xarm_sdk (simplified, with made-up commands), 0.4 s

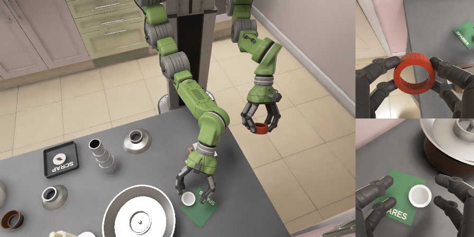R 757 -177 81, 57 -37 -73, -54 -84 0, 59, tips 18 -38 146, 18 37 147, -18 37 147, -18 -37 147. L 606 95 166, 60 -12 -79, -4 -99 12, 39, tips 19 27 146, 18 -28 145, -18 -28 145, -18 28 145. Base. Camera 964 -254 828, -56 9 -82, 19 98 -2
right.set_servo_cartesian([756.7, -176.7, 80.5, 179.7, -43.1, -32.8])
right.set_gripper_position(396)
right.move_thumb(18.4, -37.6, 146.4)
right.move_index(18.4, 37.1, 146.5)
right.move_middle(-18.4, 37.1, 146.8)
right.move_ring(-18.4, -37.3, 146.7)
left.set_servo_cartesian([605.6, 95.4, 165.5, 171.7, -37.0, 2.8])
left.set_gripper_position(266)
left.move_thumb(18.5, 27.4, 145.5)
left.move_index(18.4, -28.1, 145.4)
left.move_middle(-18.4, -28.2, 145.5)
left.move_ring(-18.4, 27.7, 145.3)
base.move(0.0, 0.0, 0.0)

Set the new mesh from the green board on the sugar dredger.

right.set_servo_cartesian([762.3, -189.2, 58.2, 180.2, -43.4, -33.1])
right.set_gripper_position(399)
right.move_thumb(18.4, -37.8, 146.4)
right.move_index(18.4, 37.9, 146.5)
right.move_middle(-18.4, 36.6, 146.7)
right.move_ring(-18.4, -36.7, 147.0)
left.set_servo_cartesian([605.5, 95.4, 165.6, 171.7, -37.0, 2.8])
left.set_gripper_position(167)
left.move_thumb(17.2, -3.0, 133.3)
left.move_index(23.4, 15.9, 122.4)
left.move_middle(-13.4, 15.9, 122.5)
left.move_ring(-13.4, -14.3, 125.3)
base.move(0.0, -0.1, 0.0)
